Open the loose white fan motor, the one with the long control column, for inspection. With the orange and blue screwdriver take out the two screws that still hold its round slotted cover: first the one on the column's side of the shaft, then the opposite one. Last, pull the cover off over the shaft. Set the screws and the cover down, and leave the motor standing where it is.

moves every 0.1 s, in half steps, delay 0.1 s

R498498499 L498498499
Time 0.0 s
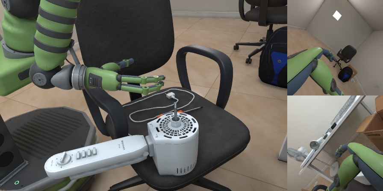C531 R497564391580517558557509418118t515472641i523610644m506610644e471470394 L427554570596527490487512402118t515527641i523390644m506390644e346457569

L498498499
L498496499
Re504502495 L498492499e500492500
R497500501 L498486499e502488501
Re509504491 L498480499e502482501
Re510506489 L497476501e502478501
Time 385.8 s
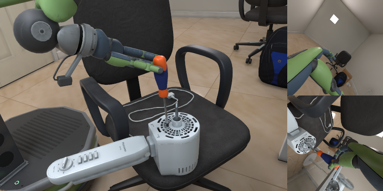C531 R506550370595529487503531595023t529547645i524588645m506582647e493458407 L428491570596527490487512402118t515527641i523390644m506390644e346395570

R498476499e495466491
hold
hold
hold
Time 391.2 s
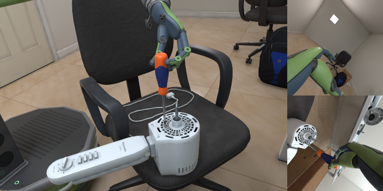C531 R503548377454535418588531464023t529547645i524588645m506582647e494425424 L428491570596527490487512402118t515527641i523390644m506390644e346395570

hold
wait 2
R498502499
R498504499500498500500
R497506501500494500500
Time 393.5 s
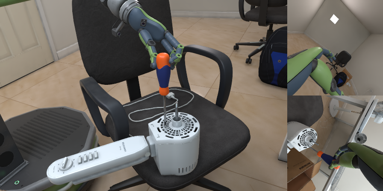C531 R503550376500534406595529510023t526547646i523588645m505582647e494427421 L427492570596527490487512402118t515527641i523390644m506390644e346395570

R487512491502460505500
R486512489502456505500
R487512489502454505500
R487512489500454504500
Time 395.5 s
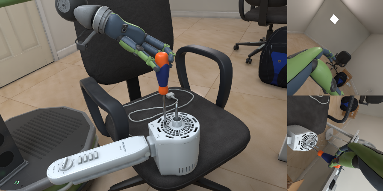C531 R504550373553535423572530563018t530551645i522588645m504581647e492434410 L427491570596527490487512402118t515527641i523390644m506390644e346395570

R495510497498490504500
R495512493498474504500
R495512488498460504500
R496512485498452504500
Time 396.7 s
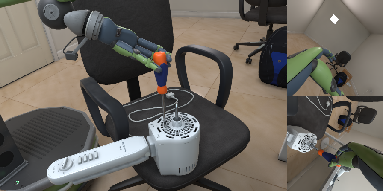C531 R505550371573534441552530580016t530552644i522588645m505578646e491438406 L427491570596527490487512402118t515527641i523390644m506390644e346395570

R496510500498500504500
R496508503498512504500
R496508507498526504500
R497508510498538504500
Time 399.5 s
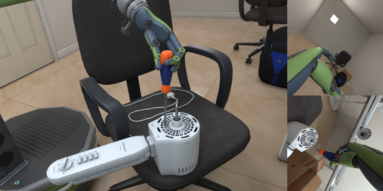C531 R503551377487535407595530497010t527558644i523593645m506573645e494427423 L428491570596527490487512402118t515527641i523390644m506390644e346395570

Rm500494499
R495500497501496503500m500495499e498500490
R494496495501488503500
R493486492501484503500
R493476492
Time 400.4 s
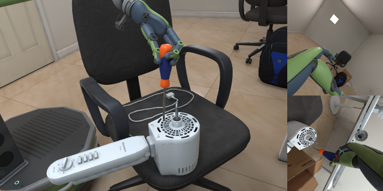C531 R503547376493535407595531505010t528558643i523593645m506574645e493422422 L428491570596527490487512402118t515527641i523390644m506390644e346395570

hold
R498494499
hold
hold
R495470502
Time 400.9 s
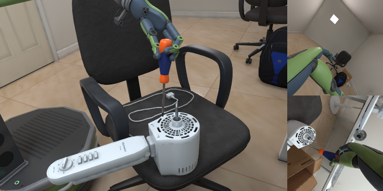C531 R503543376493535407595532505010t528558643i523593645m506574645e491419423 L428491570596527490487512402118t515527641i523390644m506390644e346395570

R493444505501500498500e473444500
R490414520506506496500e454408504
R491408538514512494500
R497436561527522491500
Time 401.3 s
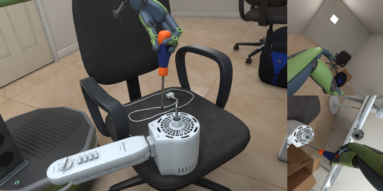C531 R503537377493536407595531504010t528558643i523593645m506574645e488412423 L428491570596527490487512402118t515527641i523390644m506390644e346395570

R504476582537532487500
R512514595544538483500
R515536601546540483500
R515546601547542481500
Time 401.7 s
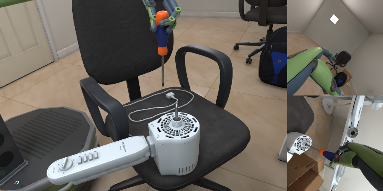C531 R502531388482551416597526495010t528558643i523593645m506574645e481399426 L427491570596527490487512402118t515527641i523390644m506390644e346395570

R513550600547542481500e508510502
R513556593548542479500e512520493
R510564585547540476500e516530486
R506574574544540473500e525546481
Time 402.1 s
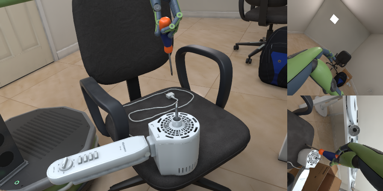C531 R504540405472573437596519479010t528558643i523593645m506574645e483400427 L428491570596527490487512402118t515527641i523390644m506390644e346395570

R502584563542540469500e530562475
R499594553539540466500e535580466
R497602543538540463500e535596455
R493608537536540462500e535612450
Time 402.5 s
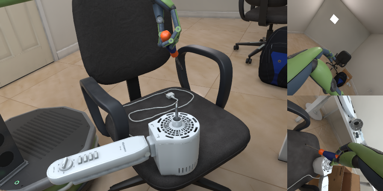C531 R506554418473589463592511462010t528558643i523593645m506574645e487409424 L428491570596527490487512402118t515527641i523390644m506390644e346395570

R492610534535540459500e532624444
R490614533534540459500e526638442
R489614532534542459500e517650442
R489616532534542459500e509658444
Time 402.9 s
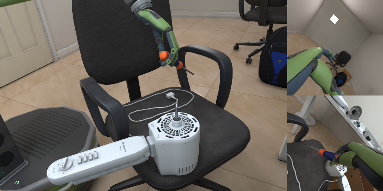C531 R506573425487598485583502444010t528558643i523593645m506574645e492427416 L428491570596527490487512402118t515527641i523390644m506390644e346395570

R489616532534540459500e499662446
R490622533533538460500e492672458
R489628532532538462500e482676464
R491632527527532467500e474674476
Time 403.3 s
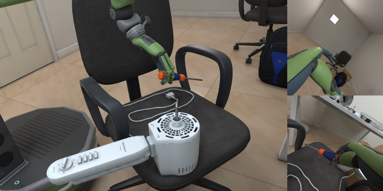C531 R505592431508600504568497427010t528558643i523593645m506574645e493453407 L428492570596527490487512402118t515527641i523390644m506390644e346395570

R491634522522526473500e468666489
R494630513513516482500e468646502
R495622506
R496606500
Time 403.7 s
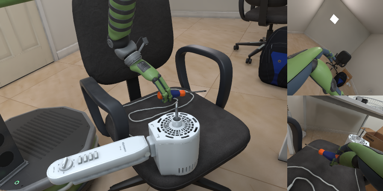C531 R505610435523596514556498417010t528558643i523593645m506574645e489479405 L428491570596527490487512402118t515527641i523390644m506390644e346395570

R496590500
R497570501
R497552501
R498530499
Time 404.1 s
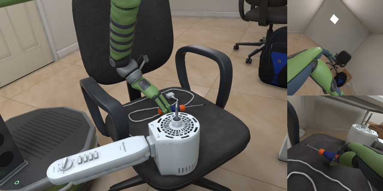C531 R505629436526595515554498416010t528558643i523593645m506574645e486493408 L428491570596527490487512402118t515527641i523390644m506390644e346395570

R498514499
hold
hold
hold
Rt497473503i499503497m500518500
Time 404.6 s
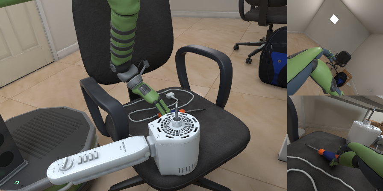C531 R505633436526595515554498416010t528558643i523593645m506574645e485497410 L428491570596527490487512402118t515527641i523390644m506390644e346395570

Rt496463503i499506495m500520501
Rt496464503i499509495m499522502
Rt497472500i500505498m499524500
Rt500494500i500498502m498523498
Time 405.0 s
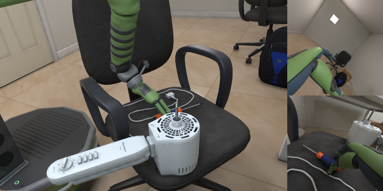C531 R505633436526595514554498416053t524527647i522598641m506591645e485497410 L428491570596527490487512402118t515527641i523390644m506390644e346395570

Rt501504500i501495503m499518497
Rt501509500m500498499
Ri500498501m501486500
Rt500504500m501484501
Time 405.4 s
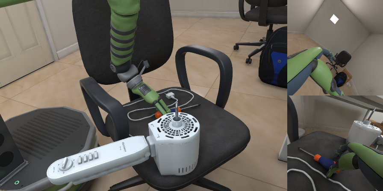C531 R505633436526595515554498416066t524523647i523596643m505612644e485497410 L428491570596527490487512402118t515527641i523390644m506390644e346395570

Rm501489500
Rt500501500
Rm500497500
Rm500499500
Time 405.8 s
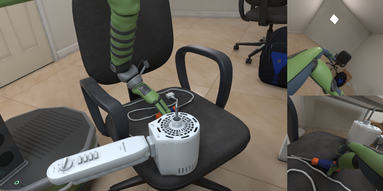C531 R505633436526595515554498416053t524527647i523595643m506595644e485497410 L428491570596527490487512402118t515527641i523390644m506390644e346395570

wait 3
R499498502
hold
hold
R496492500498492504500
R493484501495484506500e509480500
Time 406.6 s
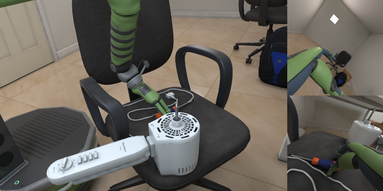C531 R505633436526595515554498416053t524527647i523595643m506595644e485497410 L428491570596527490487512402118t515527641i523390644m506390644e346395570

R490476502493476510500e515468501
R489474504492474512500e518464504
R489476504492476512500e518466509
R490480502493480510500e515472510
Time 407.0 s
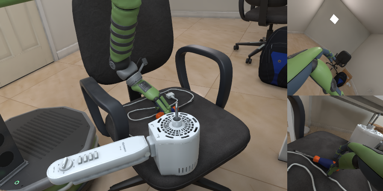C531 R503630437519597514564498423053t524527647i523595643m506595644e487493410 L428491570596527490487512402118t515527641i523390644m506390644e346395570

R493486501495486506500e510482507
hold
hold
hold
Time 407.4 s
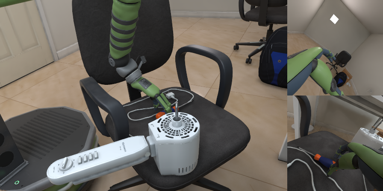C531 R502629437515598512570498428053t524527647i523595643m506595644e489489411 L428491570596527490487512402118t515527641i523390644m506390644e346395570

hold
Rt491476498i500486500m500487499
Rt491468497i500492500m500493499
Rt493473497i500501500m500501500
Rt497479499i500512500m500512500
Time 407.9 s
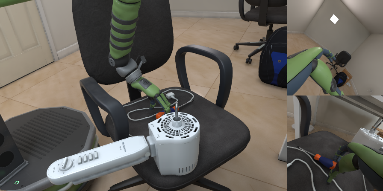C531 R502629437515598512570498429068t517503645i523586644m506586643e489489411 L428491570596527490487512402118t515527641i523390644m506390644e346395570

Rt499481499i500516500m500516500
Rt500479497i500517500m500517500
Rt500487497i500513500m500513500
Rt500489496
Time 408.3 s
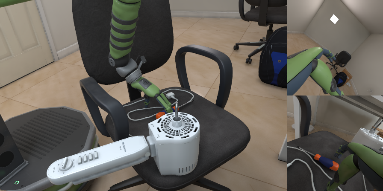C531 R502629437515598512570498429112t515480644i523607644m506606644e489489411 L428491570596527490487512402118t515527641i523390644m506390644e346395570

Ri500502500
Rt501508503i500487501m500484500
Rt501508502m500483500
Rt501508502i500488500
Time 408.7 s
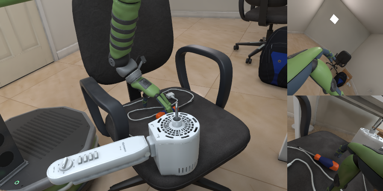C531 R502629437515598512570498429110t516477643i523603645m506601644e489489411 L428491570596527490487512402118t515527641i523390644m506390644e346395570

Rt501510501i500493499
Rt502515502
Rt502513502
Rt501505502
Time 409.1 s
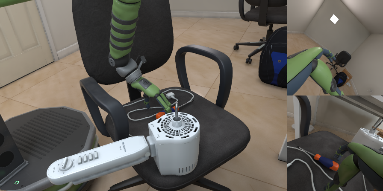C531 R502629437515598512570498429088t517490646i523594644m506594644e489489411 L428491570596527490487512402118t515527641i523390644m506390644e346395570

Rt501505503
Rt500505501
Rt501506500
Rt501509499
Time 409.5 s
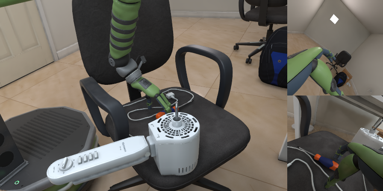C531 R502629437515598512570498428080t518498648i523593644m506593644e489489411 L428491570596527490487512402118t515527641i523390644m506390644e346395570

Rt502513499
Rt502515499
Rt502519499
Rt502516499
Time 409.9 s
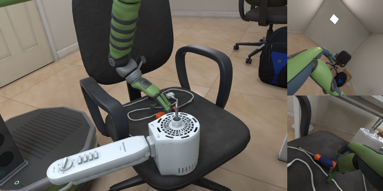C531 R502629437515598512570498428066t520513647i523593644m506593644e489489411 L428491570596527490487512402118t515527641i523390644m506390644e346395570

R500502500
R500506500
R498510499
R498512499
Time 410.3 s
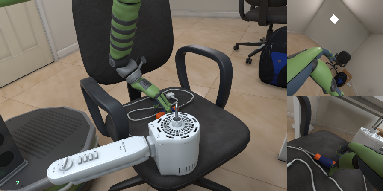C531 R502629437515598512570498428051t522527647i523593644m506593644e489490411 L428491570596527490487512402118t515527641i523390644m506390644e346395570

R498510499
R498508499
R498506499
hold
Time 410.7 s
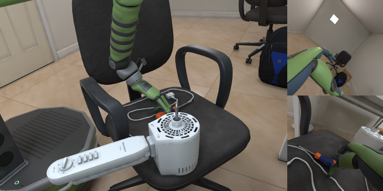C531 R502631437515598512570498429051t522527647i523593644m506593644e488491412 L428491570596527490487512402118t515527641i523390644m506390644e346395570

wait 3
R500498500
R501496503
hold
hold
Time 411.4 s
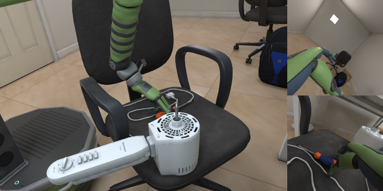C531 R502632437515598512570498429051t522527647i523593644m506593644e488492412 L428491570596527490487512402118t515527641i523390644m506390644e346395570

R500498500
hold
hold
Rt503528497i500481500m500483500
Rt505542493i500480500m500482500
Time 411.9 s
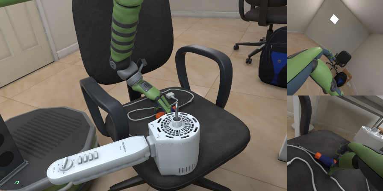C531 R503632437515598512570498429050t522528647i523593644m506593644e488492412 L428491570596527490487512402118t515527641i523390644m506390644e346395570

Ri500483500m500482500
Rt504542486i500480498m500482498
Rt503544484
Rt503544483i500479497
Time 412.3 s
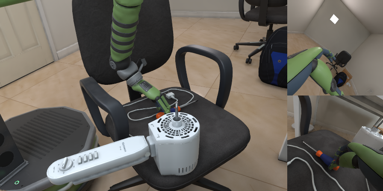C531 R503631437515598512570498429023t527545646i523584645m506582646e488492412 L428491570596527490487512402118t515527641i523390644m506390644e346395570

Rt501544483
Rt500542484i499477497
hold
hold
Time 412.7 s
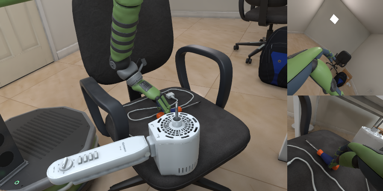C531 R503631437515598512570498429020t530548645i524585645m506582646e488492412 L428491570596527490487512402118t515527641i523390644m506390644e346395570

Rt499520495i500488499m500491499
Rt500499500i501500500m500499500
Ri500501500m500501500
Rt500499500i500502500m500502500
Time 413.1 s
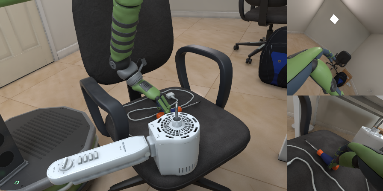C531 R503631437515598512570498429023t530546645i524586645m506583646e488492412 L428491570596527490487512402118t515527641i523390644m506390644e346395570

Rt500500501i500502500m500502500
Rt500499501i500503500m500503500
Rt494484502i500509499m500507498
Rt492472502i500514499m500510498
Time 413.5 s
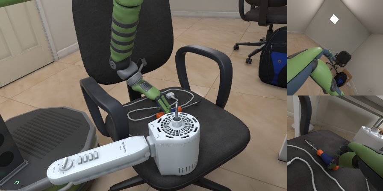C531 R503631437515598512570498429028t530544646i524589645m506586646e488492412 L428491570596527490487512402118t515527641i523390644m506390644e346395570

Rt488459499i500516499m500513498
Rt492465497i500514499m500514499
Rt495479497i500500499m500502499
Rt502521500i500489500m500494499
